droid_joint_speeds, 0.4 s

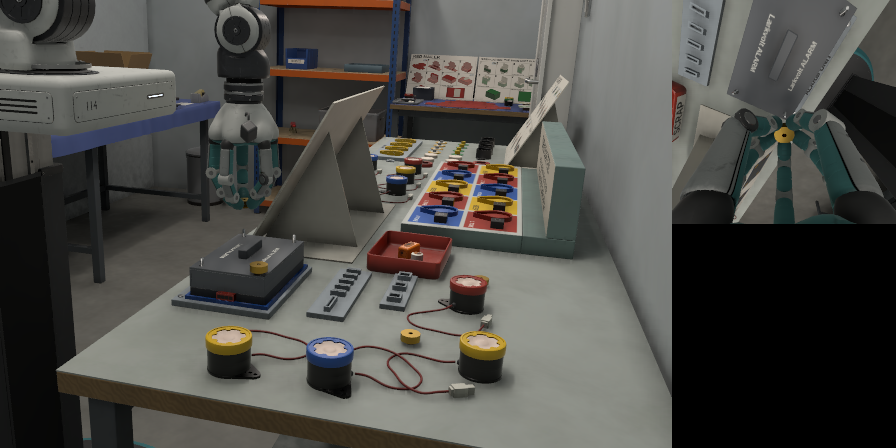R joints -6 15 144 -1 21 -145, 372 32 917, 1 -1 -100, -88 47 -1, 19, tips 0 -17 146, 17 -6 146, 11 14 146, -10 15 145, -16 -5 146. Torso joints 734. Base. Camera 758 -904 1168, -24 93 -28, 97 26 4

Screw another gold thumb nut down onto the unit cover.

[0.00, 0.00, 0.01, 0.01, -0.01, -0.02, 0.97, 0.000, 0.000, 0.000, 0.000, 0.000, 0.000, 0.000, 0.000, 0.000, 0.000, 0.000, 0.000, 0.000, 0.000, 0.000, 0.000, 0.000, 0.000, 0.000]
